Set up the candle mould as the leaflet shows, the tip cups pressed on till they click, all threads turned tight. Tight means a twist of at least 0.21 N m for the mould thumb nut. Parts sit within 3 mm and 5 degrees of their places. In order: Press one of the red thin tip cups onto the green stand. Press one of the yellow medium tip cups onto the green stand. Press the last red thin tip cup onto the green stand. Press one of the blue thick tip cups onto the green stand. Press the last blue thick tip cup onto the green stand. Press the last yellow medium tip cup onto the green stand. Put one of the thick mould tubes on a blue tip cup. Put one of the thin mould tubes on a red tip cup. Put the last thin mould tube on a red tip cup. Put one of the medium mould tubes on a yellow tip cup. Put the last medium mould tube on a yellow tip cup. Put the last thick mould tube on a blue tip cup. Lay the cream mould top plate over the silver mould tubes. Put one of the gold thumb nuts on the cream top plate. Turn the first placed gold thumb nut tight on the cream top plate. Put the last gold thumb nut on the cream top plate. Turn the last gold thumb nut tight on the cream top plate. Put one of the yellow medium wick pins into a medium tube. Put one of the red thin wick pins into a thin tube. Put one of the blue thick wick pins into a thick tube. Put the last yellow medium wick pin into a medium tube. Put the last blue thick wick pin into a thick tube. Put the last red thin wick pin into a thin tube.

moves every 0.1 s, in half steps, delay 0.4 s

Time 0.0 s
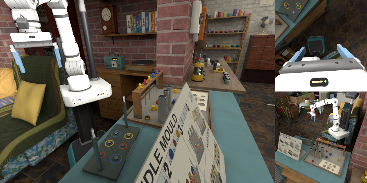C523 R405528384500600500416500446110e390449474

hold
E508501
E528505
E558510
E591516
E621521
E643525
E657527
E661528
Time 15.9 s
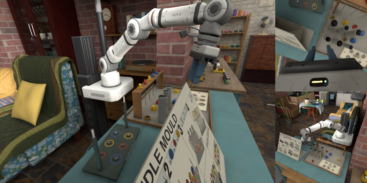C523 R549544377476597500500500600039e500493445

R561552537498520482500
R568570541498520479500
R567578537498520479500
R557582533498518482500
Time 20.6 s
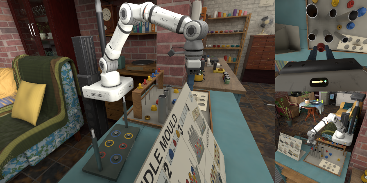C523 R548558393500600500525500597028e485471459

R398506461
R402506454
R408504443
R412504436
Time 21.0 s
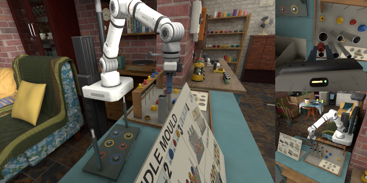C523 R525559389500600500525500597028e474465460

R416506429
R420510424
R424522426
R429538430
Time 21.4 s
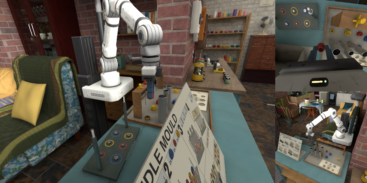C523 R505561379500600500525500597028e467466455

R439562442
R453582454
R472596472
R487600485
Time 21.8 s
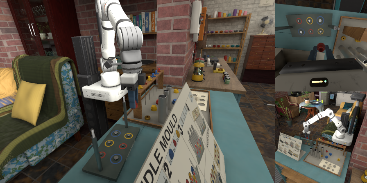C523 R488564363500600501525499597028e461472444

R496588496
R500568500
R500536500
hold
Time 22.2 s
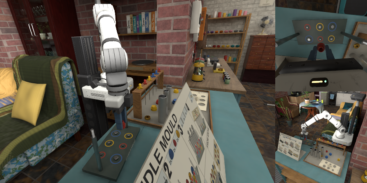C523 R480582355500600501525499597028e460481434

hold
hold
R501508501
R502518504
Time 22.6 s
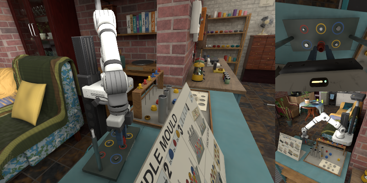C523 R479594355500600500525500597028e461485431

R502522504
R501520501
R500520500
R500520500
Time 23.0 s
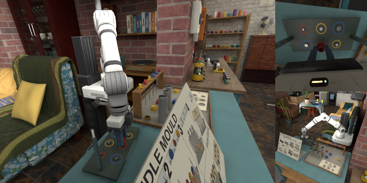C523 R480595355500600500525500597028e461485431

R500522500
R499526501
R499528501
hold
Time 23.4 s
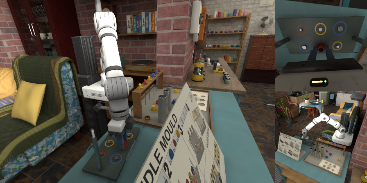C523 R480599355500600500525500597028e462487430

hold
R499514501
R500504503503500500510
R500500503
hold
